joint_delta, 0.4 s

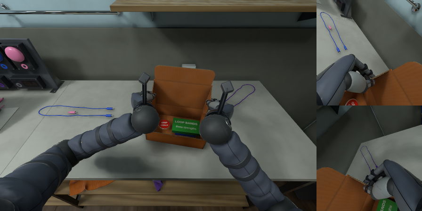R joints 31 16 -43 128 -22 -106 136, 548 -116 191, 84 35 -41, 28 -93 -23, 0, tips 15 39 124, 22 52 126, 4 55 126, -12 54 122, -28 49 110. L joints 41 25 -53 128 -12 -110 149, 548 117 192, 84 -35 -41, -28 -93 23, 0, tips 15 -39 125, 22 -53 126, 4 -55 126, -12 -55 123, -27 -50 110. Torso joints 630. Base. Head 10 45. Camera 129 15 563, 69 12 -71, 18 -98 0

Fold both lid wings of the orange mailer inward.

R359529411499264609606501t504522490i498488495m500494497r501495498l500501500 L331489447500212585533500t503478490i498513495m500506497r500505498 B500500500
